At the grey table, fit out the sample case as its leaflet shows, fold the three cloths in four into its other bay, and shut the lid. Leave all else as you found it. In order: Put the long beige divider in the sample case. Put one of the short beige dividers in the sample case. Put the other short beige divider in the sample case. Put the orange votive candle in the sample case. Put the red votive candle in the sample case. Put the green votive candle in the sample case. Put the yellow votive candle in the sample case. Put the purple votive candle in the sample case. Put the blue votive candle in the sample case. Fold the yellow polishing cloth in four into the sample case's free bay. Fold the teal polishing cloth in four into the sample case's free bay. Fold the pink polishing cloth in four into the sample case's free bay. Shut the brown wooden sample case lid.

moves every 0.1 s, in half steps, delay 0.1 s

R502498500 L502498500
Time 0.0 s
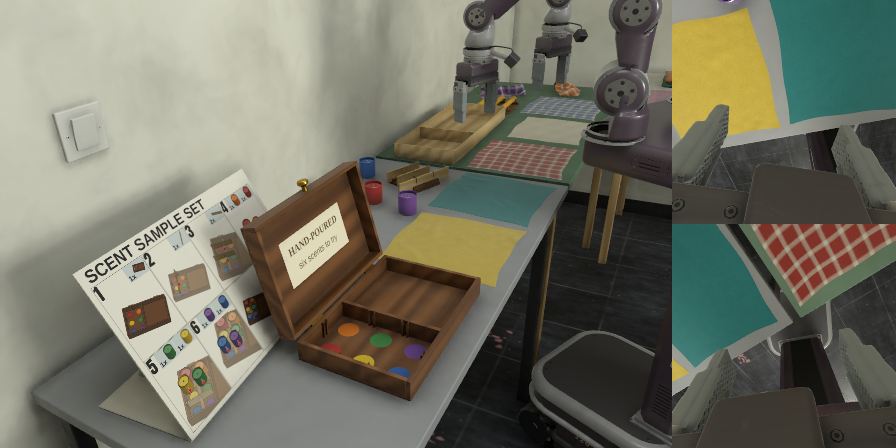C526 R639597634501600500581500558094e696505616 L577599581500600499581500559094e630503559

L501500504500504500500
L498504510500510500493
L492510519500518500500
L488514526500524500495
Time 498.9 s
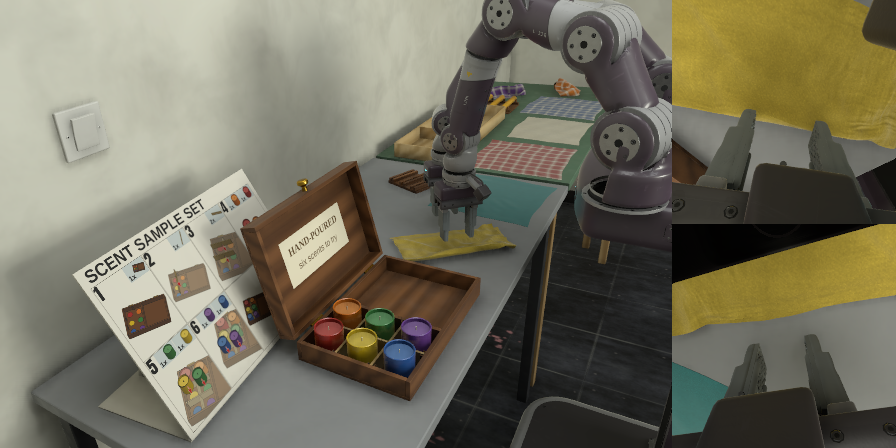C526 R556654561501600498401501485037e594539555 L558653529501600500598499517049e576531509

hold
hold
hold
L502510502
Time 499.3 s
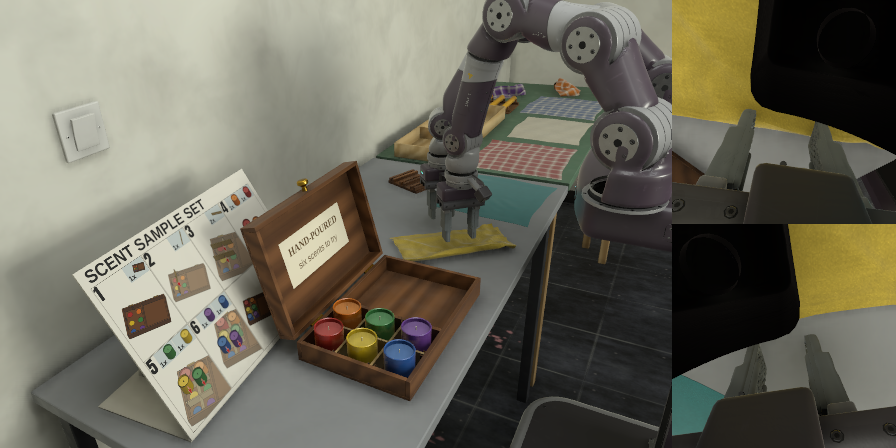C526 R555655560501600498401501484037e594540555 L559654530501600500599499516049e576532510

L501522506
L501526506
L501524504
L502520500
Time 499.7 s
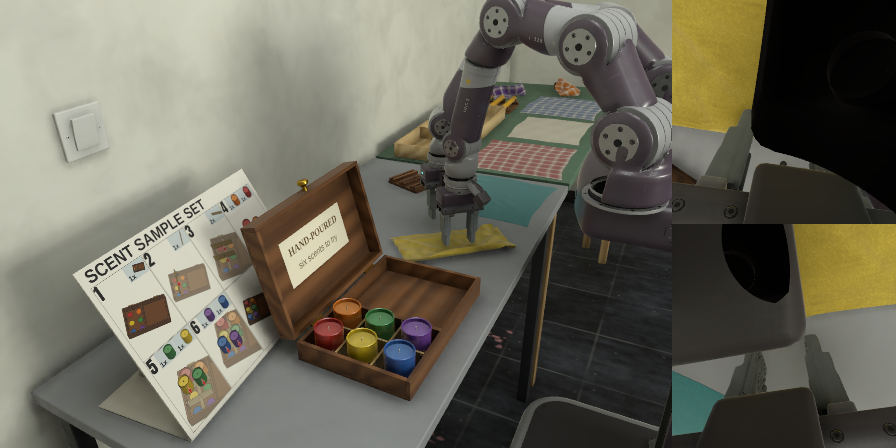C526 R555655560501600498401501484037e594540555 L559658531501600500599499516049e575535511

L501516496
L502512490
L503508486
L503504484
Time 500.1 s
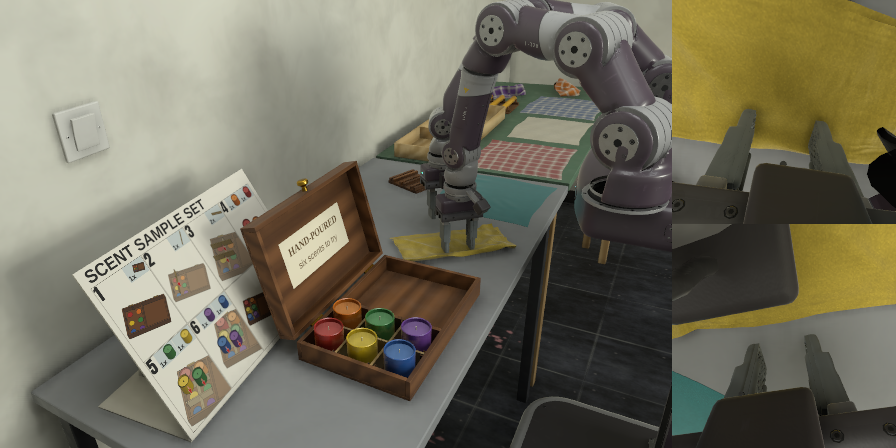C526 R555655560501600498401501484037e594540555 L559662530501600500599499516049e574538512

L504502482
L504502482
L504502482
L503502486
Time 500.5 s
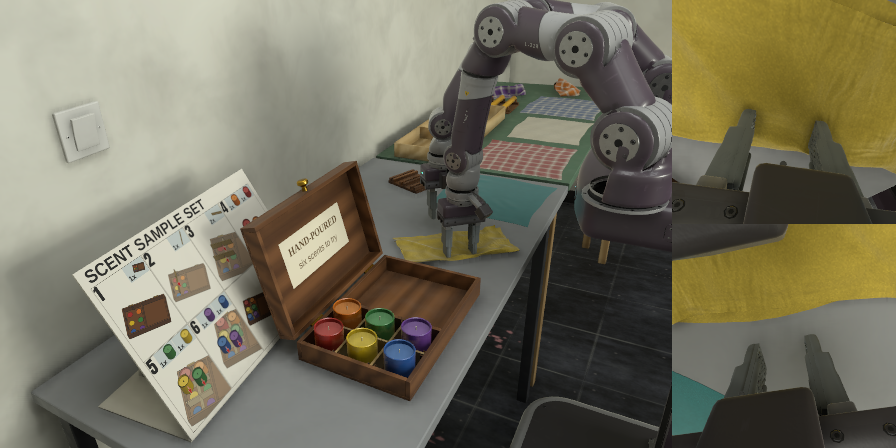C526 R555655560501600498401501484037e594540555 L560663527501600500599499516049e573538511

L504500489
L503500495
hold
hold
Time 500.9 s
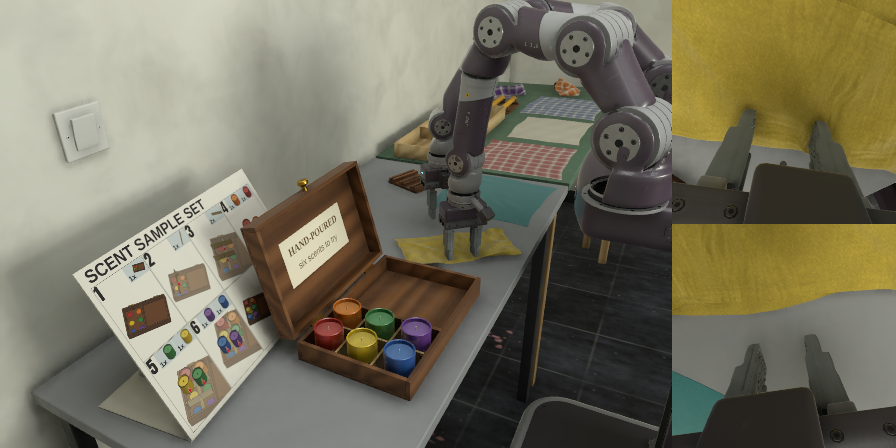C526 R555655560501600498401501484037e594540555 L560663524501600500599499516049e573538511

hold
R505510495500502500500
R509522488500504500500
R514530483500506500500
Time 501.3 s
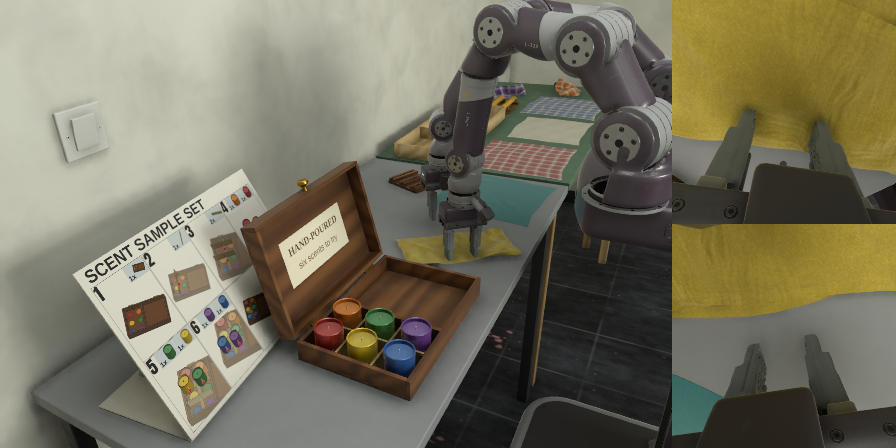C526 R555656559501600498401501485037e594540554 L560663525501600500599499516049e572538511

R514530483502508500500
R512524484500508500500
R509518488
R506510493500502500500
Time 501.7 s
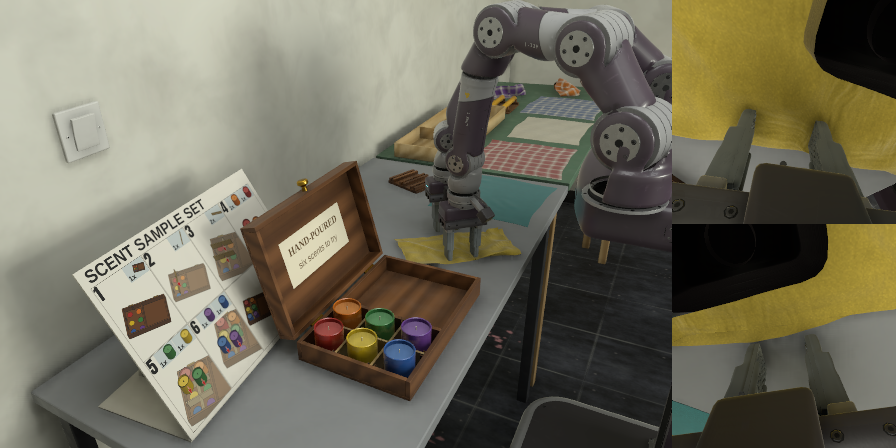C526 R558662556501600498400501490037e592544553 L560663525501600500599499516049e572538511

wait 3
R502498500
hold
R502498502
hold
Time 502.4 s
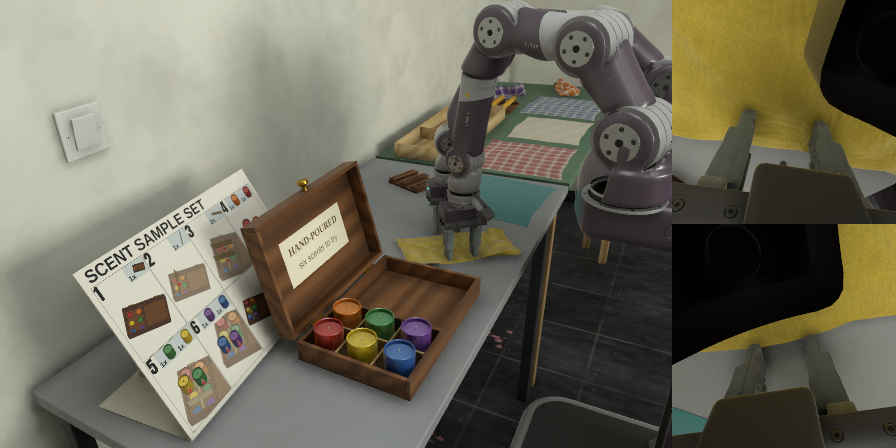C526 R558663556501600499400501491037e592545552 L560663525501600500599499516049e572538511

R502498500
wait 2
R501500496
R499502494
R499506494
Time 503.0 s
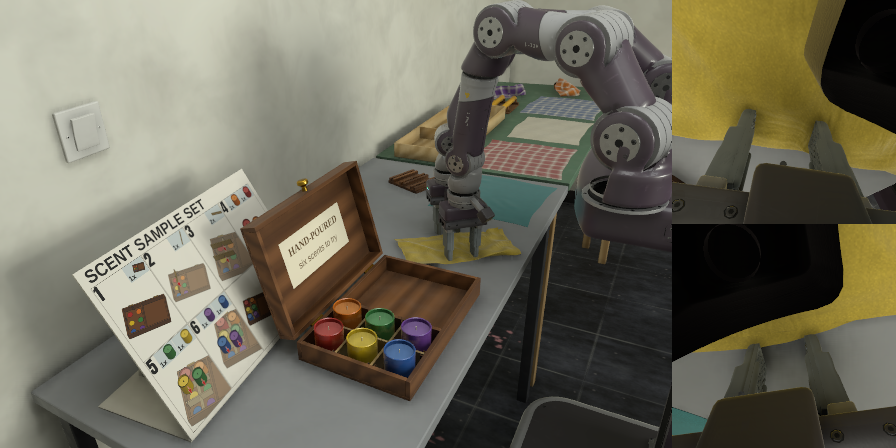C526 R558664555501600499400501491037e592545552 L560663525501600500599499516049e572538511

R500506498
R502504500
hold
L501498496
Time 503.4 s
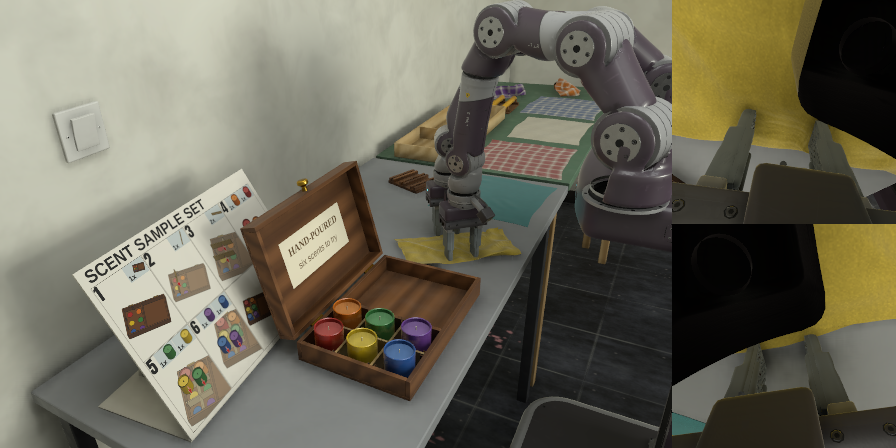C526 R558664555501600499400501491037e592546552 L560663525501600500599499516049e572538511

L502498492
R502504498 L502498490
L502500490
L502500490
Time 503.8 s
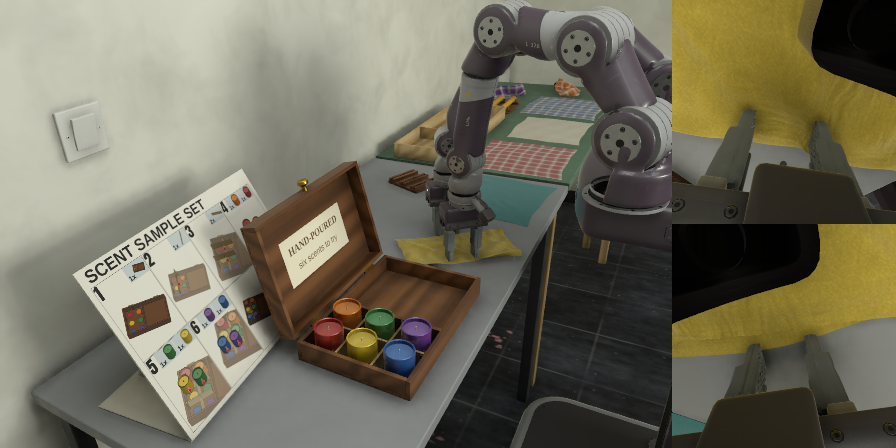C526 R558664555501600498400501491037e592546552 L560663523501600500599499516049e572538510

L504498491
L503498495
hold
hold
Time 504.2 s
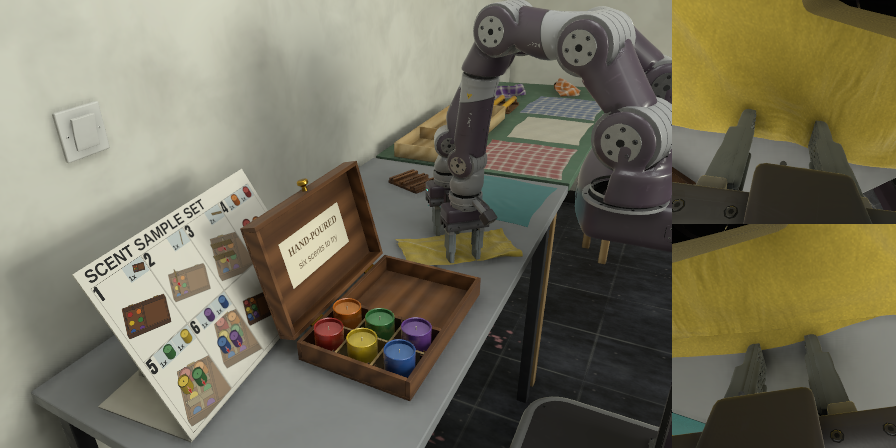C526 R558664555501600499400501491037e592546552 L561663522501600500599499516049e572538509

hold
R504500499
R504496499 L500500498
R503496495 L502502498
R503496488 L502502498
R504500491 L502504498
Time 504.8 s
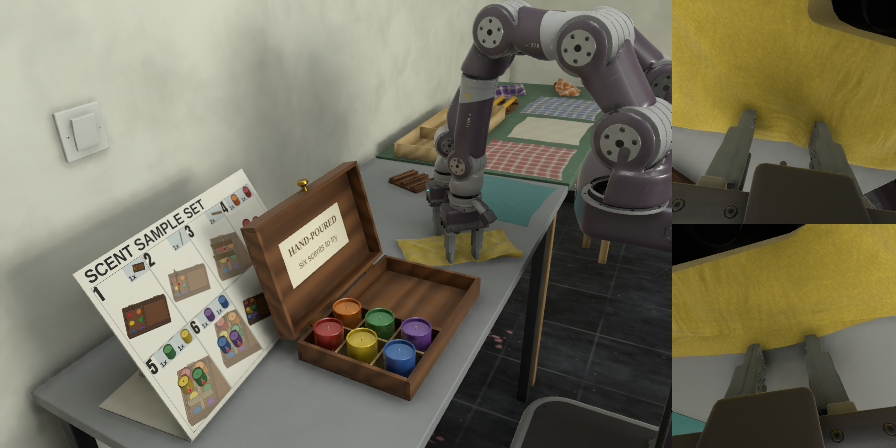C526 R558664554501600499400501491037e592545552 L560663522501600500599499516049e572538509

R503502497 L502504500500500500490
R500504500 L502504500500500500490
R500506500
L502504498500500500503
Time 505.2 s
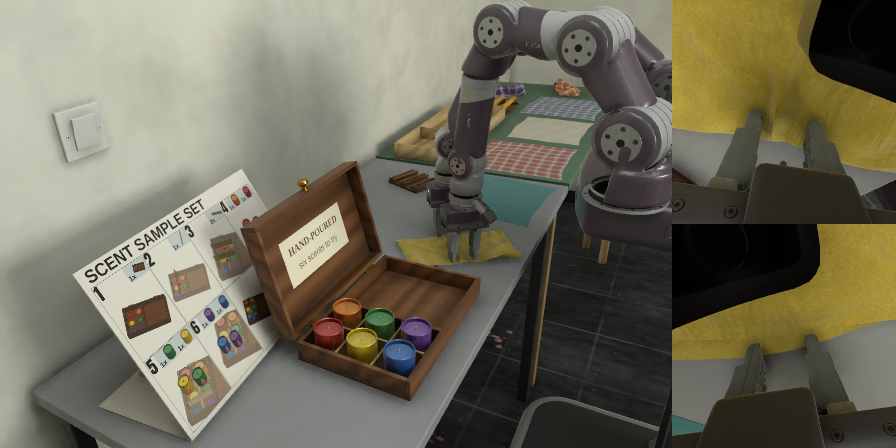C526 R558664553501600499400501491037e592545551 L560663522501600500599499516040e572538510

hold
R502506498500500500500
L502504498500500500490
L502504498500500500490
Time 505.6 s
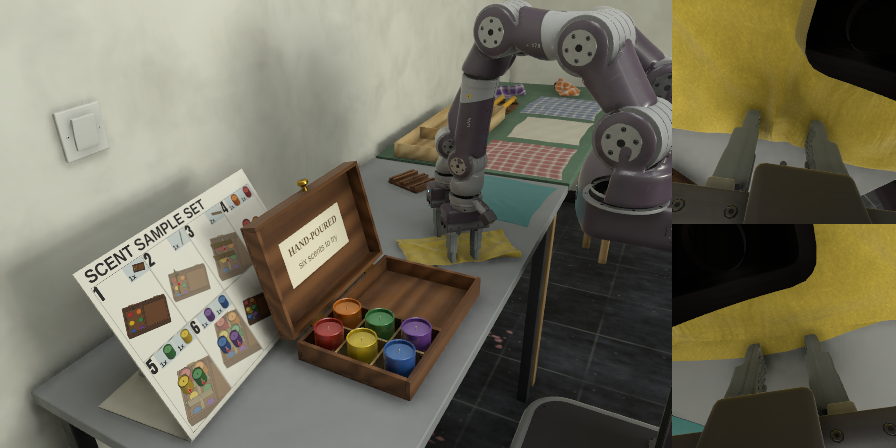C526 R558664553501600499400501491037e592545551 L560663522501600500599499515042e572538510

hold
L500504498500498500503
R502506500500500500490 L500504498500498500495
R502506498500500500490
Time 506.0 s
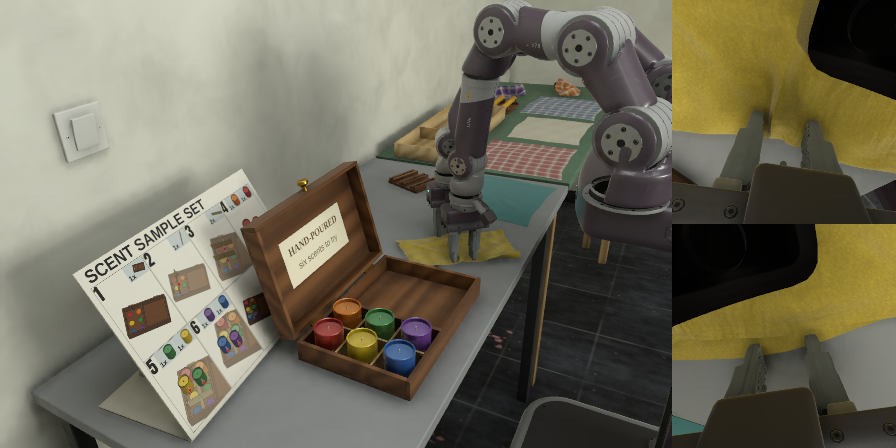C526 R558664553501600499400501491037e592545551 L560663522501600500599499516036e572538510

R502506498500500500490
hold
hold
hold
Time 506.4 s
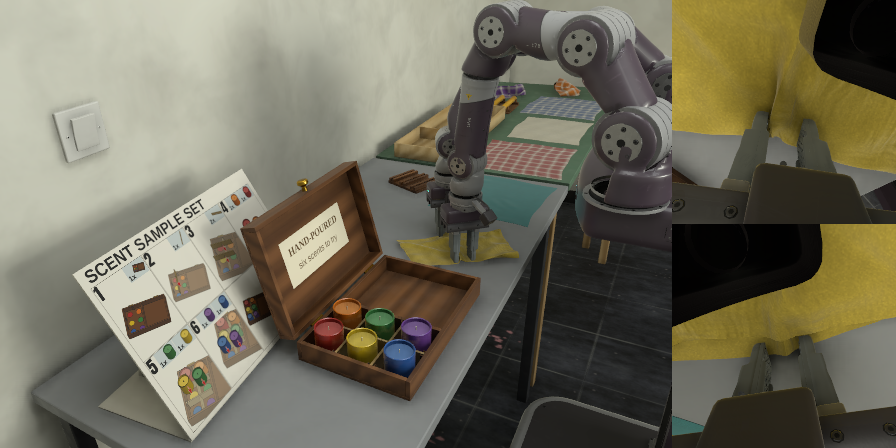C526 R558664553501600498400501491027e592545551 L560663522501600500599499516028e572538509

R504506501500500500493 L502504498500500500490
L502504498500500500490
hold
L502504498500500500503
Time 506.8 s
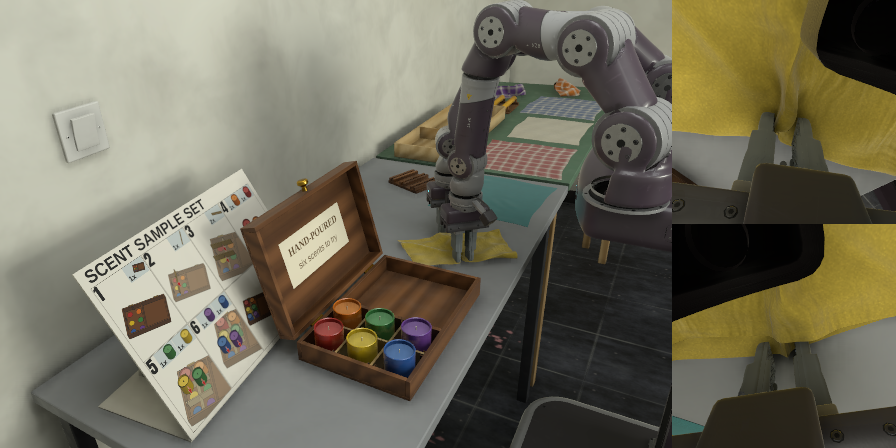C526 R558664553501600498400501491020e592545551 L560663522501600501599499516019e572538509

R502506498500500500492 L502504498500500500495
hold
hold
hold
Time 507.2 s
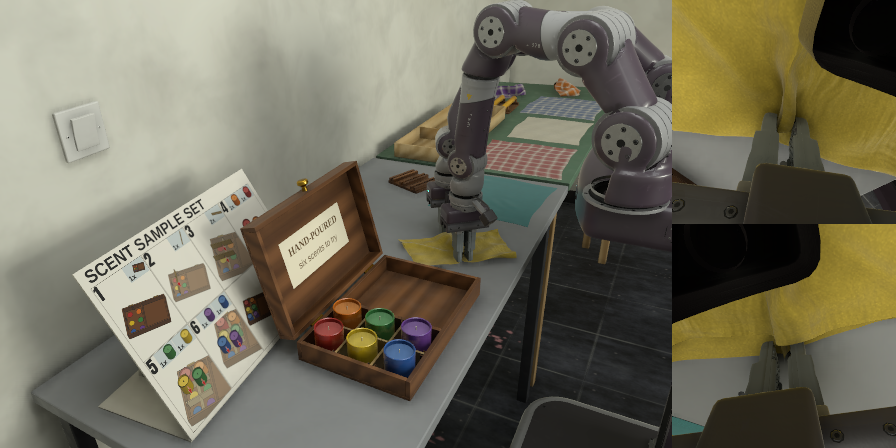C526 R558664553501600498400501491013e592545551 L561663522501600501599499516014e572538509

R504506501502500500496 L500504498500500500493
L500504498500500500493
L502504498500500500503
hold
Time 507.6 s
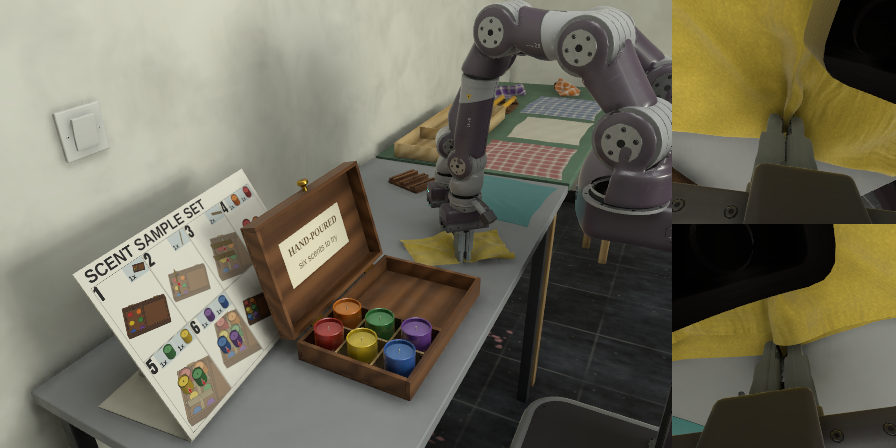C526 R558664553500600499400500491008e592545551 L560663522501600501599499516008e572538509

R502506500500500498495 L502504498500500500495
hold
R504506499500500500500
hold
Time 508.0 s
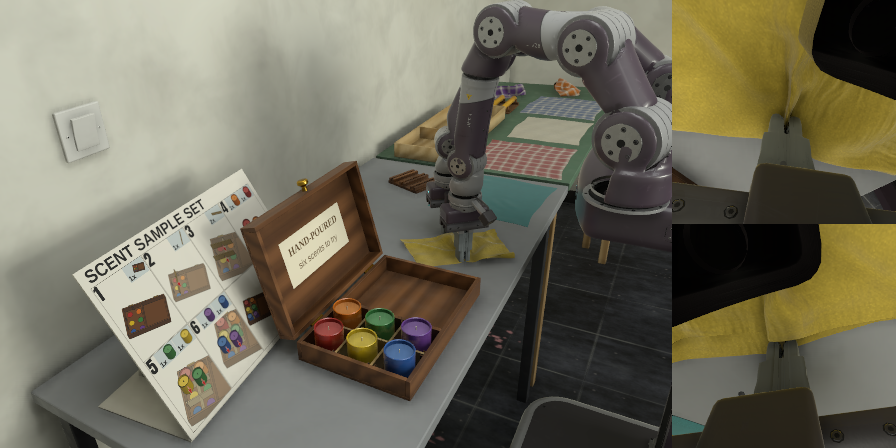C526 R558664553501600499400501491002e592545551 L560663522501600501599499516003e572538509

hold
hold
R504492501 L502494498500502500500
R502478500 L502480500500504500500
R500458500 L502460500500506500500
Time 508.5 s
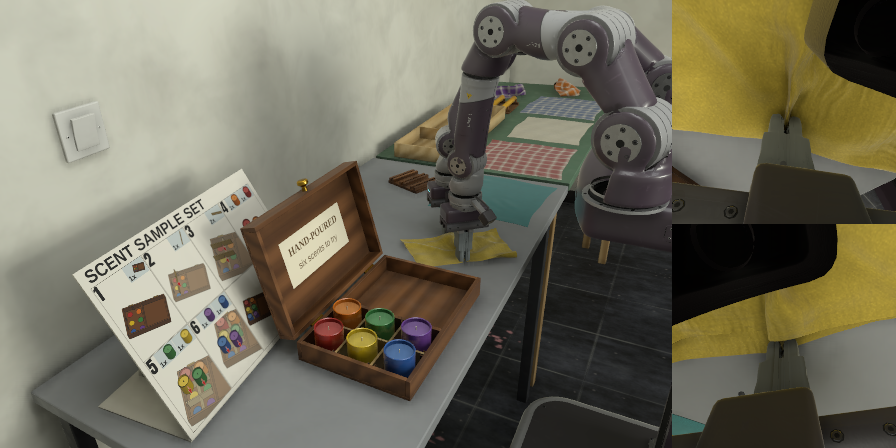C526 R558663553501600499400501491002e592545551 L560663522501600501599499515002e572538509

R502442500 L500446502500508500500
R502436500500502500500 L498440502500508500500
R500436500 L496440501498508500500
R498436500500504498500 L494438501498508500500
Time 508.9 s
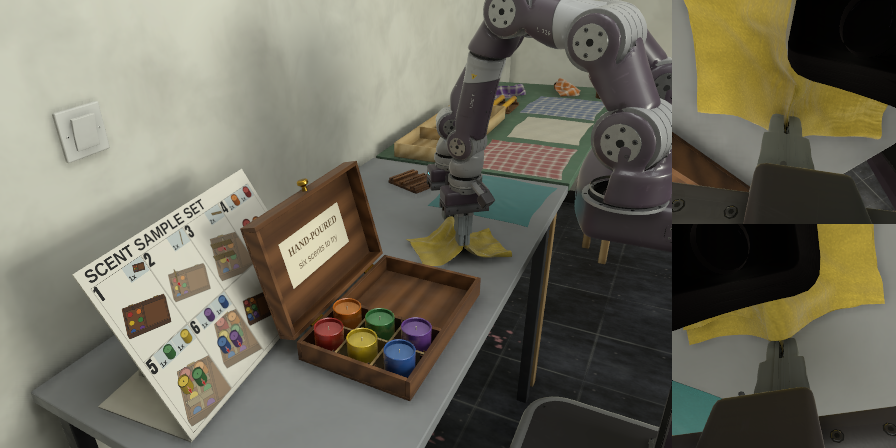C526 R558651554501600499400500492002e596537551 L560652522501600501600499510002e575529505

R496436501500506500500 L492438500500506500500
R498436500500506500500 L492436500500506500500
R498436500500506500500 L492436500500506500500
R497438497500510500500 L486438499500510500500
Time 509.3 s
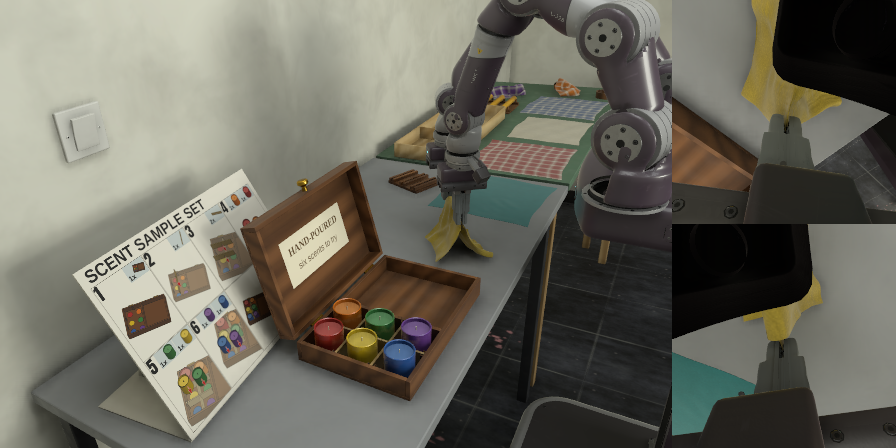C526 R557638554500600499400500495002e601528550 L558638522501600501600499505002e580520500

R495442495500514500500 L480442498500514500500
R493450492500518498500 L472448496498520500500
R492454490500524498500 L467456493498524500500
R492462488498526500500 L465462492500526500500
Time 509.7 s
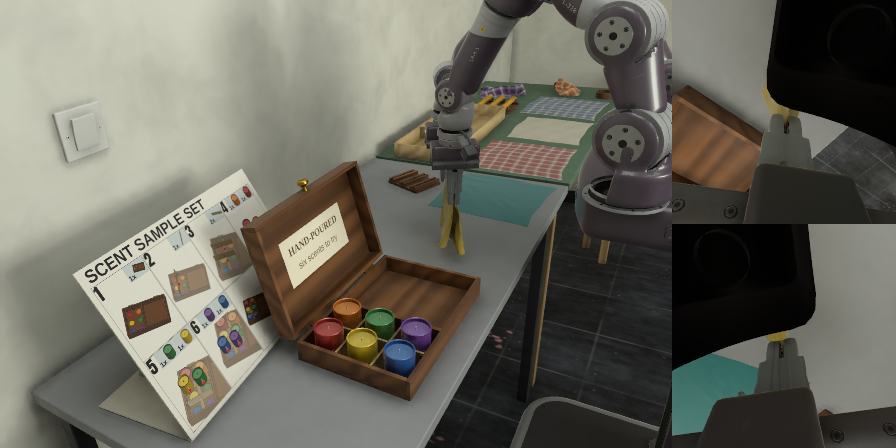C526 R555625552501600499400501509002e606521549 L552626521501600500600499490002e582513493

R491468486498528500500 L463468490500526502500
R489474483500528500500 L462474488500528502500
R488480479500526500500 L460480485500528502500
R486484472500526500500 L459484483500526500490
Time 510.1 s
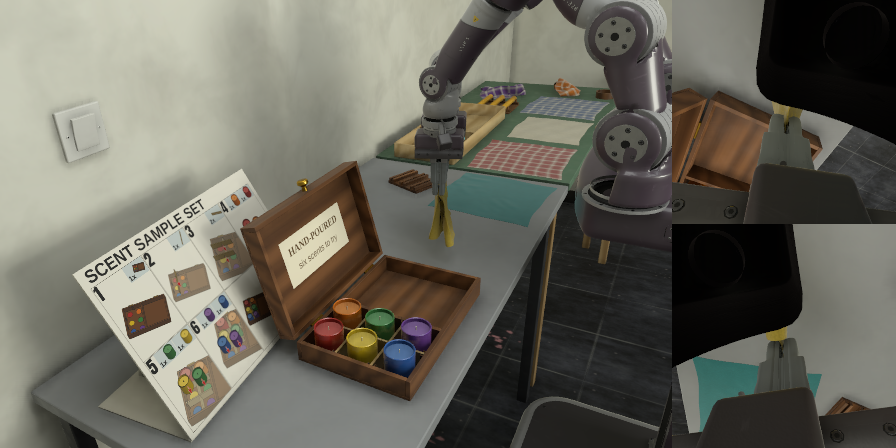C526 R553620549501600499404501527002e607519547 L544621519501600500596499473002e581512490

R484488468500528500500 L459488481500526500500
R484492468500526500500 L460492479500526502500
R487494473500522502500 L463494480500524502500
R491496477500518502500 L473496484500518502500
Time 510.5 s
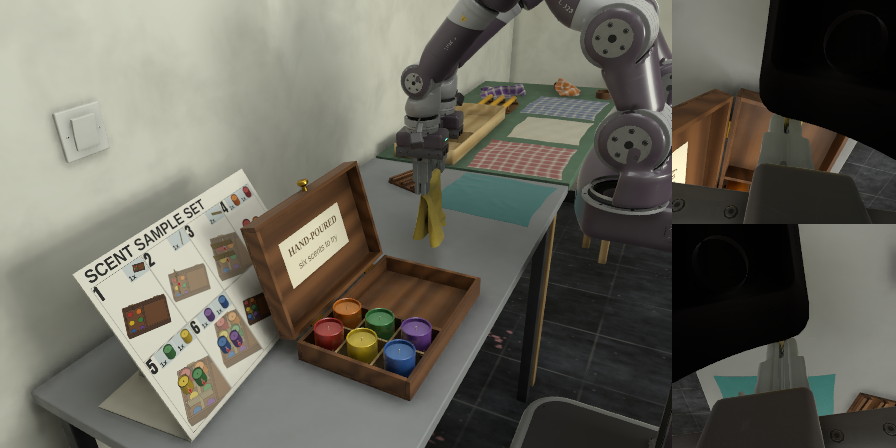C526 R549618543501600499410501544002e606520544 L535619515501600500590499456002e577512488

R493496484498514502500 L482496490500512502500
R498496491 L491496496500506502500
hold
hold
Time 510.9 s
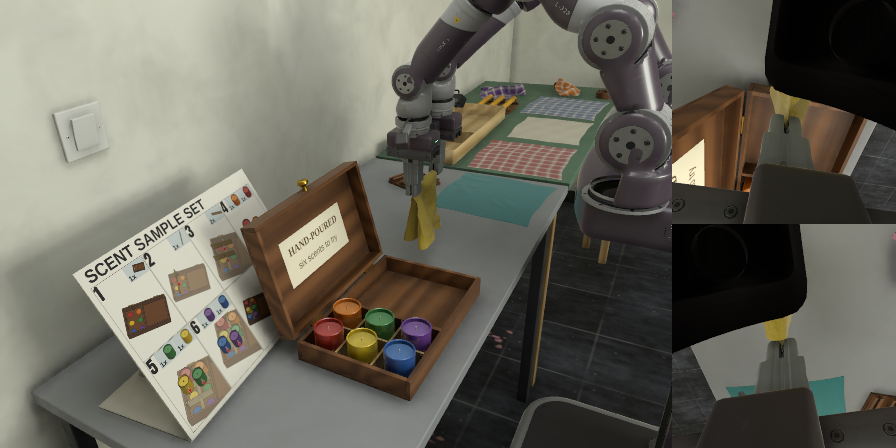C526 R547618540500600498414501551002e605520543 L532618513501600500586499449002e575513487

hold
hold
hold
L504498501
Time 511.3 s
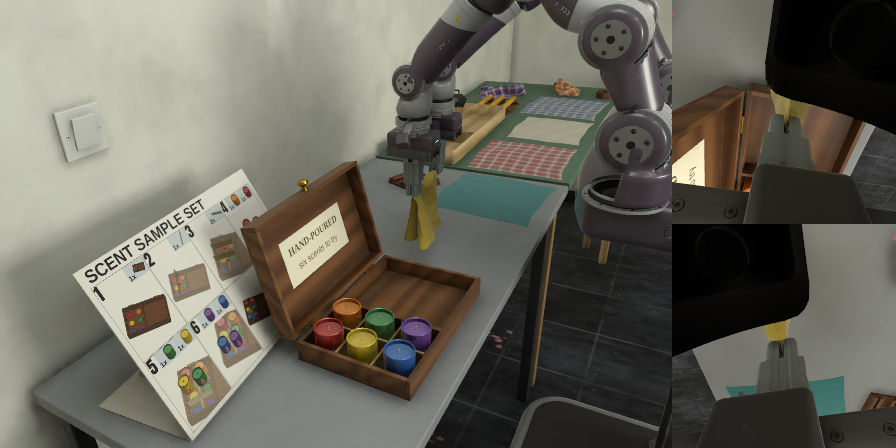C526 R548618540500600498414501551002e605520543 L532618513501600500586499449002e575513487

hold
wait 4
B500504500
B500514500
B500529500
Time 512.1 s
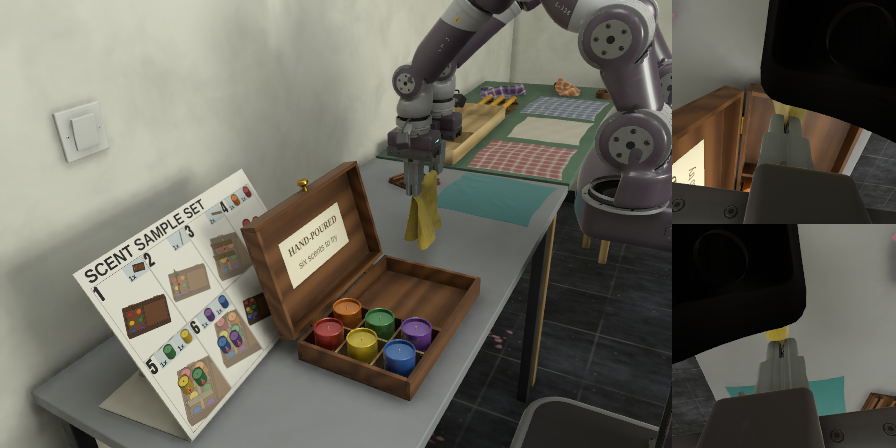C526 R547618540500600498414501551002e604520541 L532618513501600500586499449002e574513485

R498500491502500498500 B500543500
B500554500
B500559501
B500560501
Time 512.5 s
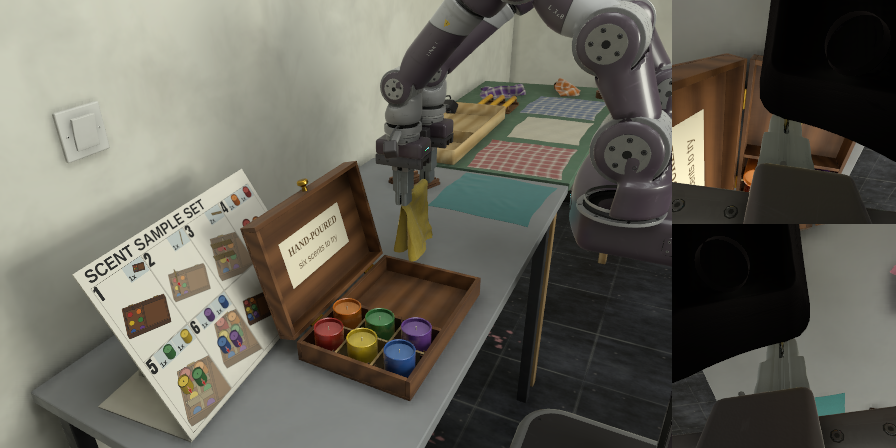C526 R537618523500600499414501551002e593521523 L522618496501600500586499449002e563513467

B500555500
B500546500
B500533500
B500517500
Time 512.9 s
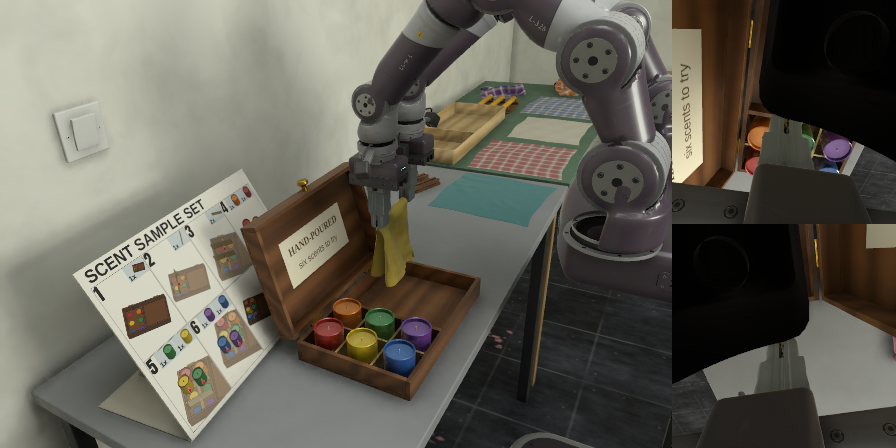C526 R527618505501600499414501551002e585521508 L511618478501600500586499449002e555513453

hold
hold
hold
hold
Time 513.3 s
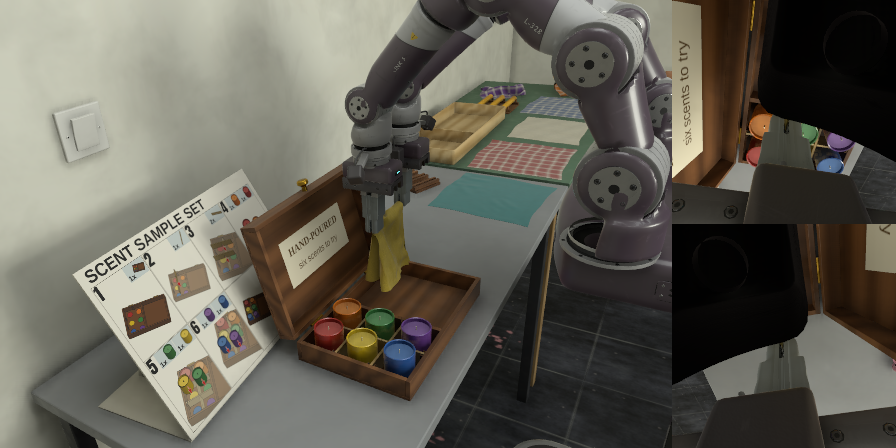C526 R525618503500600498414501551002e583520505 L510618476501600500586499449002e553513450

hold
hold
hold
hold
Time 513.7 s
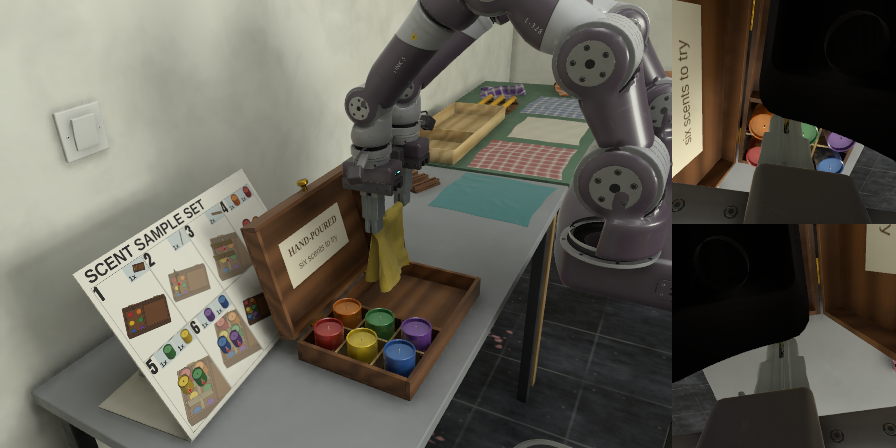C526 R525618502500600499414501551002e583521505 L509618475501600500586499449002e553513449

R494508507 L492508507
R483518511 L482518508
R475528513 L475528513
R475534513 L475534513
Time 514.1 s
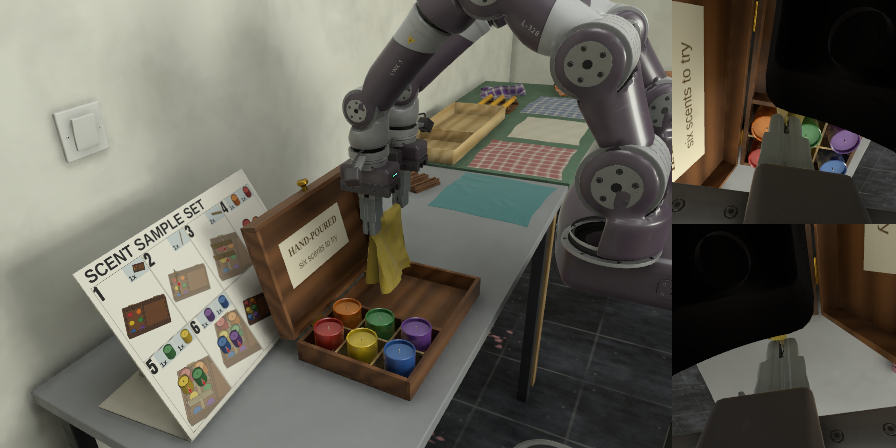C526 R523620503500600498414501551002e581523505 L508620476501600500586499449002e551515451

R483540511 L481540510
R495542505 L493542505
R511540494 L511540494
R524534485 L526534485
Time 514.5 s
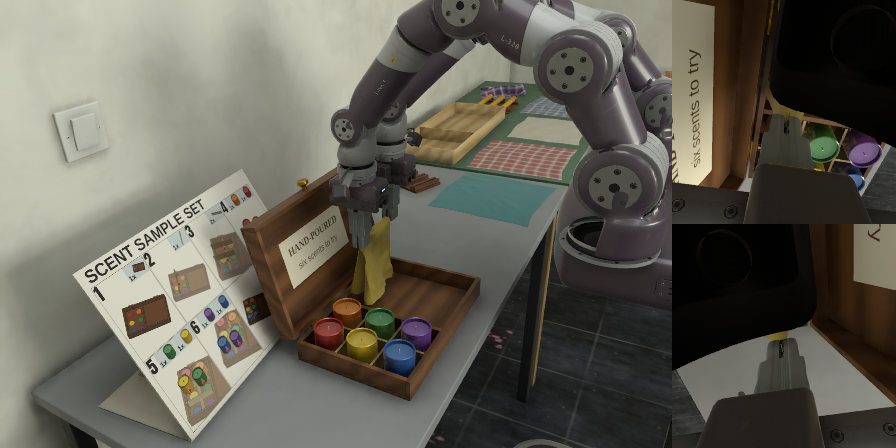C526 R519628505501600498414501551002e576529506 L503629478501600500586499449002e545521454

R535526479 L535524479
R542520476 L540520476
R542522478 L542522476
R537526479 L540526478
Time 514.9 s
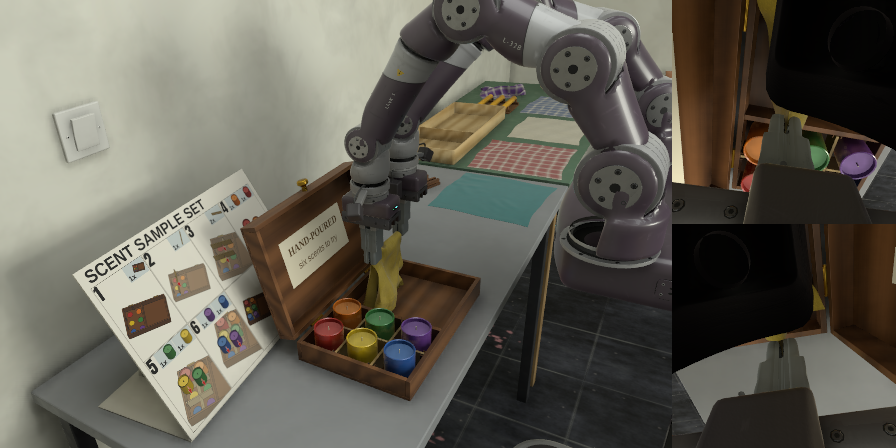C526 R526635501500600499414501551002e577529503 L510636474501600500586499449002e546521453

R535530481 L535530481
R533532480 L533534480
R533534480 L533534480
R533534480 L533532480
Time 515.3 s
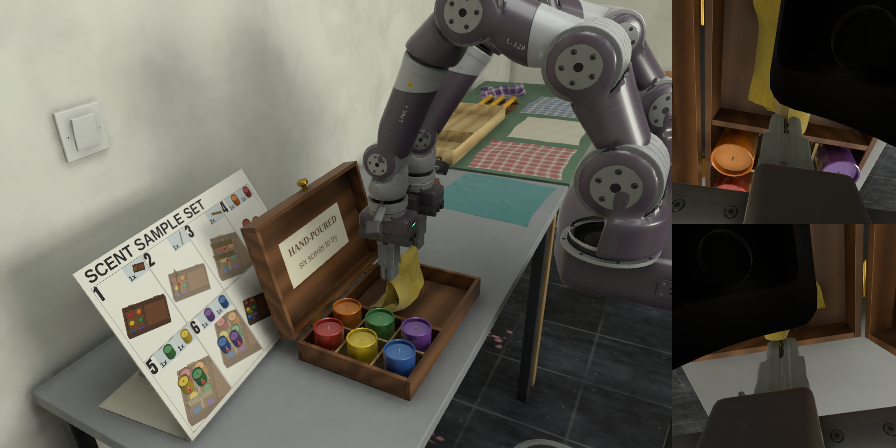C526 R533641497500600499414501551002e577530501 L517642470501600500586499449002e546523453

R535534481 L533532480
R534532483 L532534482
R532534482 L532534482
R530534482 L533534480
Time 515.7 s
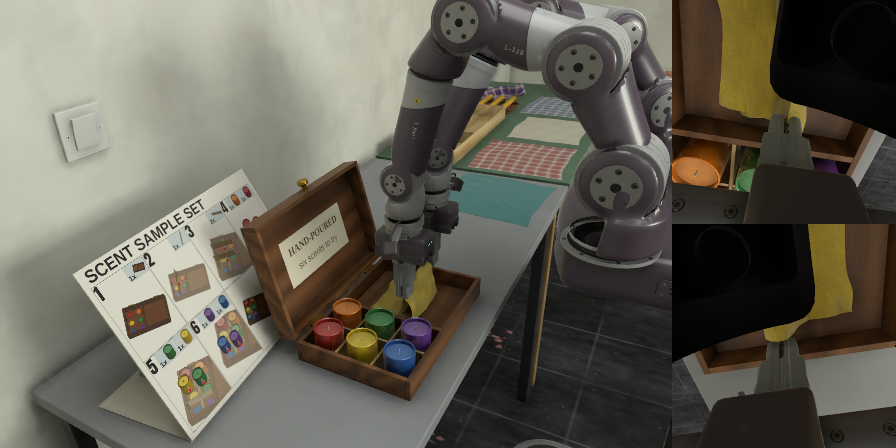C526 R540649493500600499414501551002e577533498 L524650466501600500586499449002e544527454

R532534482 L530534482
R532532482 L530532482
R526526485 L528526486
R521520490 L521520488
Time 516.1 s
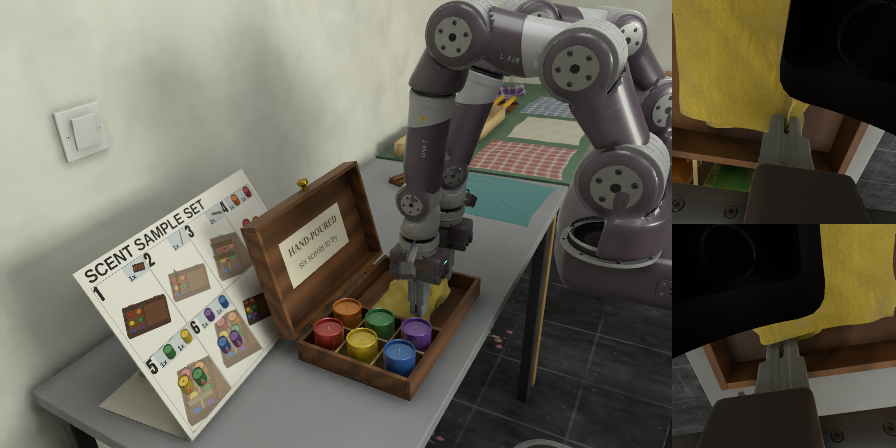C526 R545656489500600499414501551002e576536495 L529657463501600500586499449002e543531455

R516512493 L516512493
R511506494 L511506494
hold
hold
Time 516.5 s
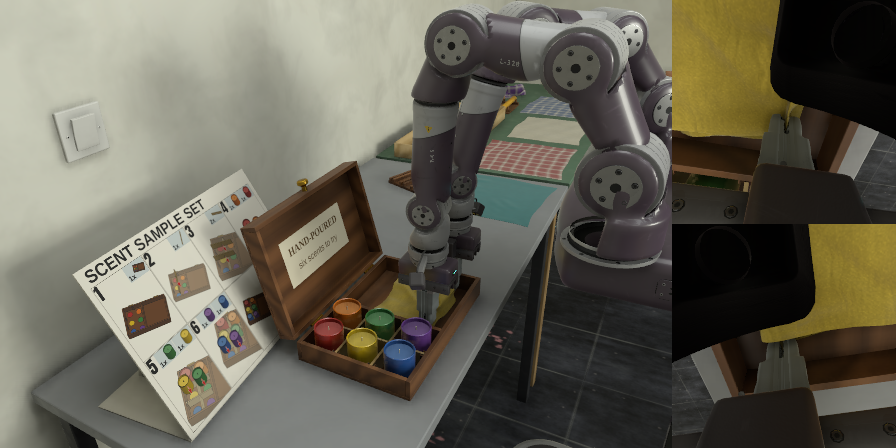C526 R549659487500600499414501551002e576537494 L533660461501600500586500449002e543533455

hold
R507498497 L509500498
R511498496500500500510 L511500494498500500510
R513498495 L514502493
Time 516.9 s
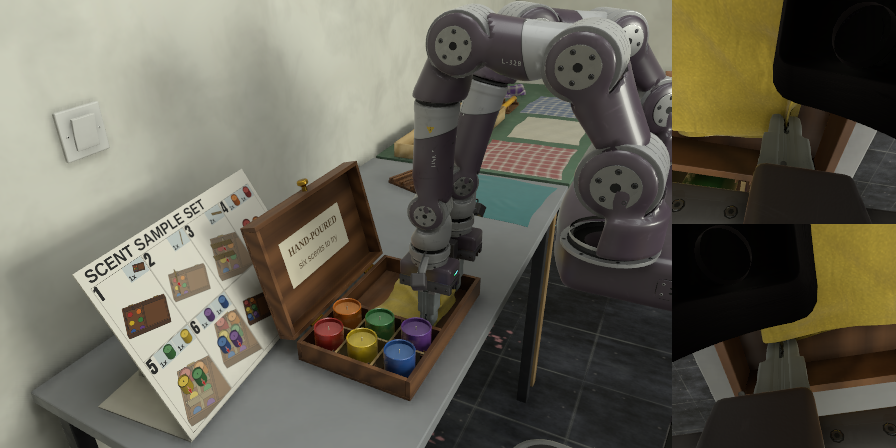C526 R549659487500600499414501551002e576537493 L533659460501600500586499449002e543533455

R510498494500500500514 L511502496500502500509
R507500495 L509498496
R507498497 L507496497500500500500
R506490499 L504490499
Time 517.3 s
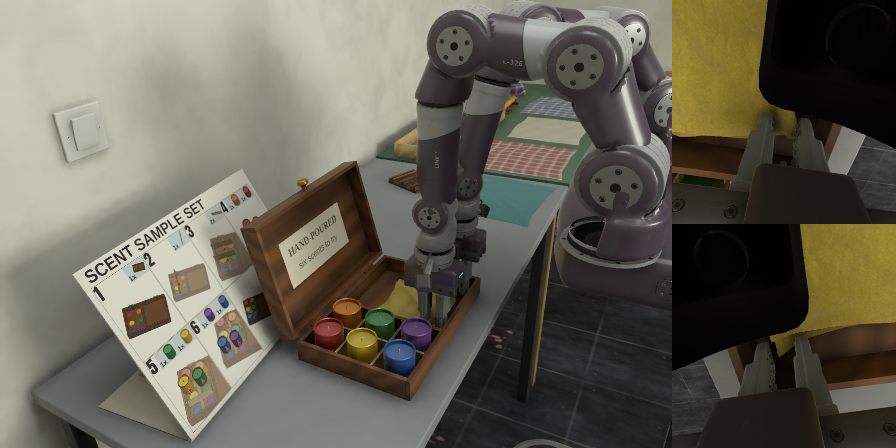C526 R551659486500600499414501551021e577537492 L535660459501600500586499449021e544533454

R504480501 L504480501
R502470500 L502470500
R500462502500500500503 L500462502500500500503
R498452508 L497452503
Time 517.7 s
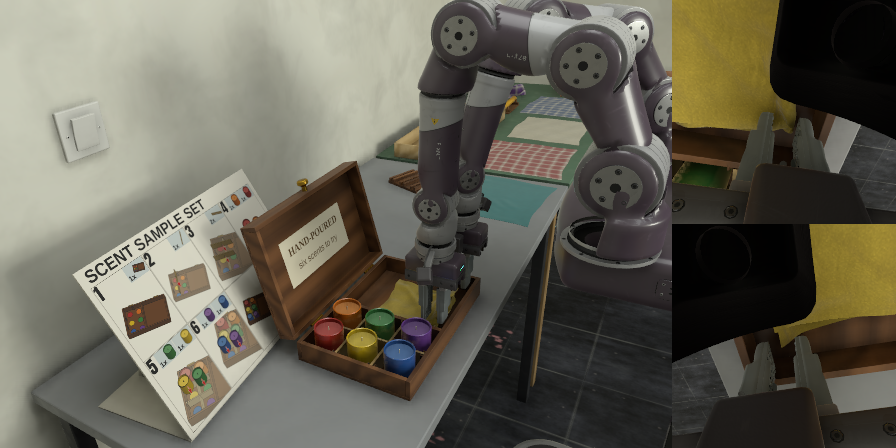C526 R551654486500600499414501551024e579532493 L535654459501600500586499449024e546528453

R497444514500500500503 L495444505500500500503
R498440518 L492440509
R502442521 L492442509
R500448520 L492448507
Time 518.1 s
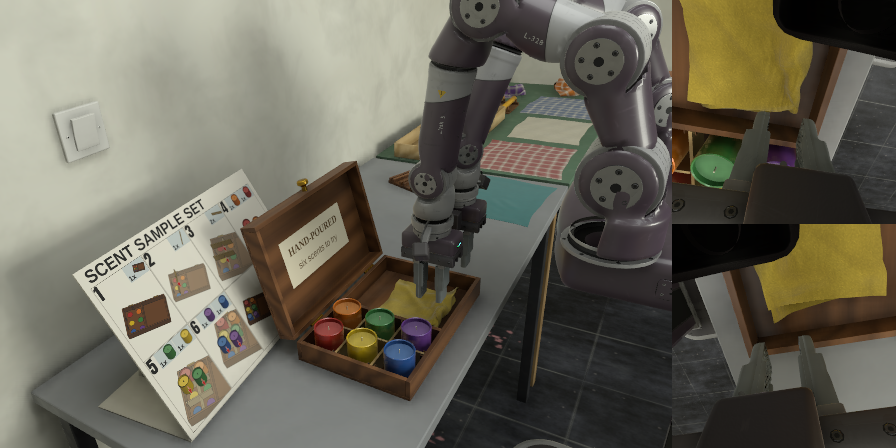C526 R550644489500600499414501551027e583526496 L533644460501600500586499449027e550521450

R501454516500500500503 L492454507500500500503
R501464513 L495464505
R502474509 L497474503
R501486504 L500486502
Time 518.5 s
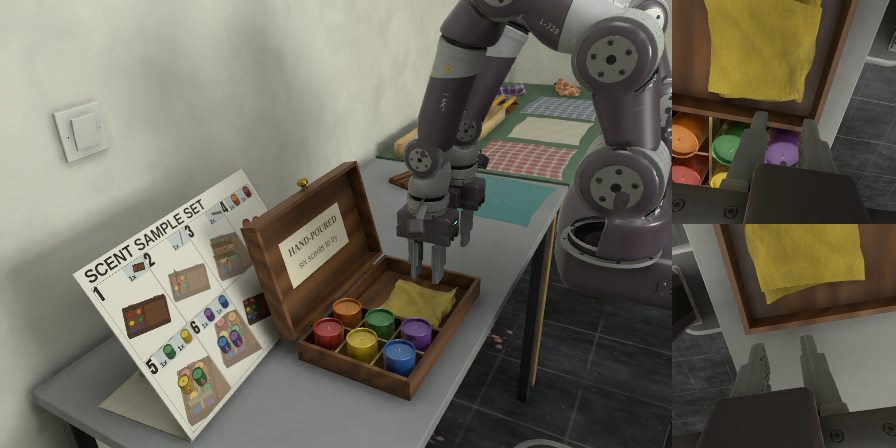C526 R550634492500600498414501551030e589519499 L532635462501600500586500449030e556514447

hold
hold
R502500500
R503500503
R506500510 L505498505500494500500
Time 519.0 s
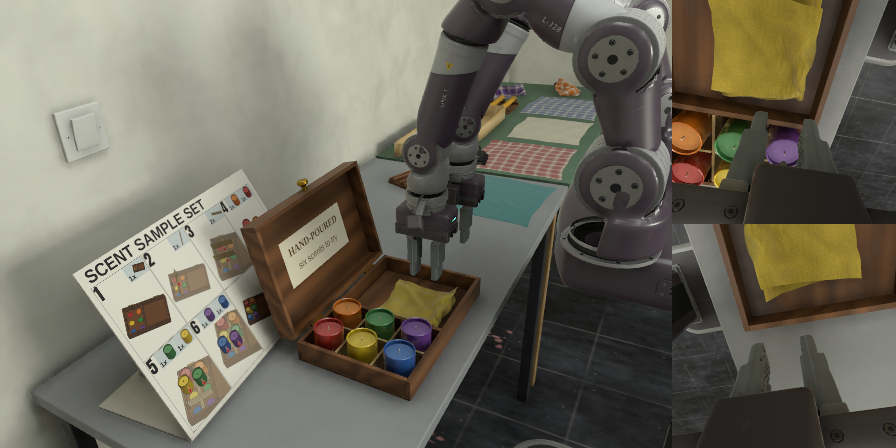C526 R550634493500600499414501551030e589519499 L531634462501600500586499449030e556513447

R510500519 L506498511500486500500
R516500532 L508498520500476500500
R520500541500500500503 L509496524500468500503
R522500548 L512496529500464500500
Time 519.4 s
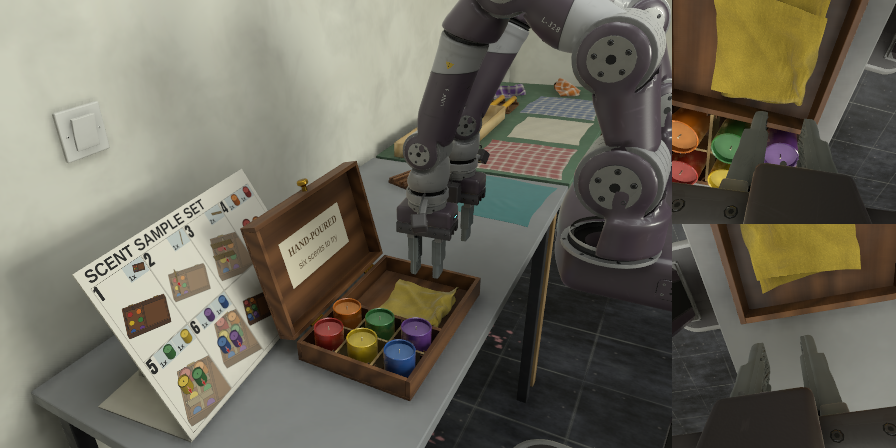C526 R551634496500600498414501551030e589518501 L532634464501600500590499457030e557514448

R524500550 L512496531500462500500
R525502553 L512498531500462500500
R523502554 L512498531500462500500
R524502552 L512496531502460500500
